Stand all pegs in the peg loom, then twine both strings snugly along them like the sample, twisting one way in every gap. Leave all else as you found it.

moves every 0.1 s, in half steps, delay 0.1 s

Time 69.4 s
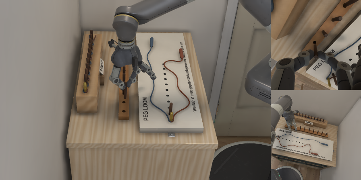C538 R497735560500600500581500559006t500484675i530612667m500513677r470612667e590634577

R595498481i500493504r500492505
R606500478503500497500i500493504r500492505
R612500477i500494503r500492504
R607500476501500496500
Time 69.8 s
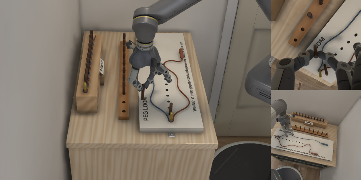C538 R520734556501600502581498559006t500484675i530602673m500513677r470602673e607620575

R592500481502500494500i500496502r500496502
R573502486i500496502r500497501
R546512489
R524520494
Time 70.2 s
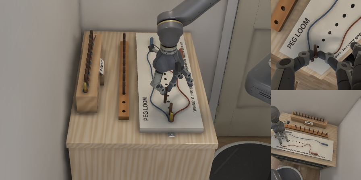C538 R537734552503600503581496558006t500484675i530598675m500513677r470597676e616615575

R507516498
R500504500500500497500
hold
hold
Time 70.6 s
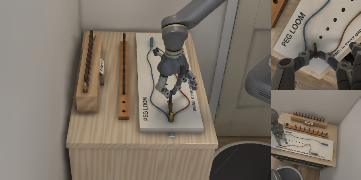C538 R540737551504600503581495558006t500484675i530596676m500513677r470595676e616615575

R500506500
R500512500500500503500
R498512499
R500510500
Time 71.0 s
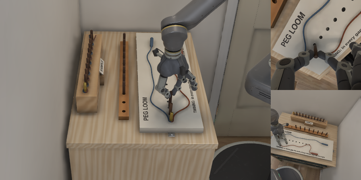C538 R540739551504600503581495558006t500484675i530596676m500513677r470595676e616615574

R500512500
R500512500
hold
R502506501
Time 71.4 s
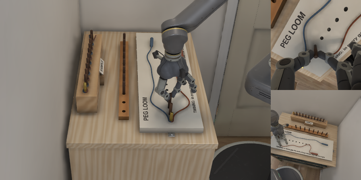C538 R540741551503600503581496558006t500484675i530596676m500513677r470595676e615615574

hold
R502504501
R502506501t500516493i500499500m500475489e495502509
R502514501t500523489m500466482r500501500e491504508
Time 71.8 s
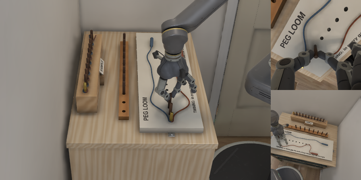C538 R540741551503600503581496558006t500484675i530596676m500513677r470595676e615615574

R502524501t500523488m500465480
R501530498t500523488r500499500
R501532498m500464480r500499500
R502524501
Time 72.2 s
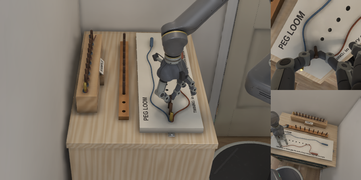C538 R540745551503600503581496558005t500486674i530595676m500513677r470594676e612617575

hold
hold
R500504500t500517492m500472486
R500500500t500506498m500490497
R500498500t500499500m500501500
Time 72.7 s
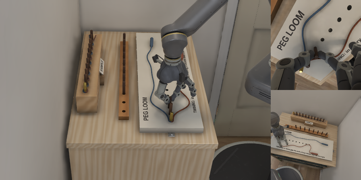C538 R540745551503600503581496558005t500485674i530595676m500513677r470595676e612617575

R500494500t500498500m500502500
R500476500t500497499m500503499
R500456500t500496499m500503499
R493452505t500492500i500514492m500507500r500514493
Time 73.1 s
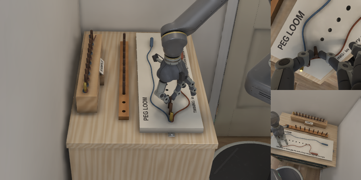C538 R540742551503600503581496558011t500482674i530595676m500517677r470595676e615615575

R480462512t500493501i500517491m500507501r500517491
R452478525i500517490r500521488
R429494537497500500500t500497501i500515490r500517488
R410502547497500503500t500498501i500513490r500513490
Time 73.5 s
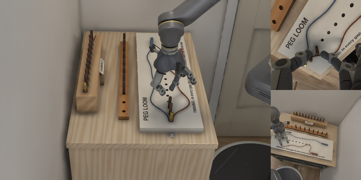C538 R535735554503600503581496558024t500476675i530610668m500523677r470611668e614616576

R400504552i500510492
R399502553497500503500i500506495
R400504552r500505496
R407502550499500504500r500504496
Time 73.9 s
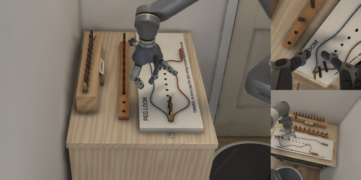C538 R514735565502600501581497559026t500474676i530623658m500524678r470621660e600624579

R420504542499500504500r500503497
R444508528r500501499
R469512515
R489508507
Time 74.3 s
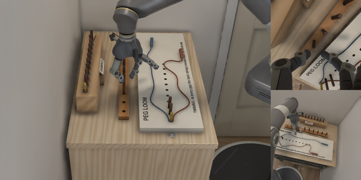C538 R496736574501600500581499559026t500474676i530624657m500524678r470625657e589635582

R499502502
hold
hold
R501514498t500504500m500496500
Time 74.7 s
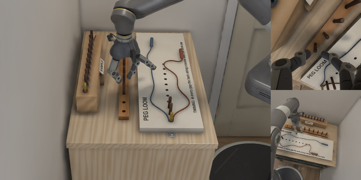C538 R495737575500600500581500559026t500474676i530624657m500524678r470625657e588636582

R500528500
R500534500t500505500
R500530500t500504500m500496500
R502516501t500504500m500496500
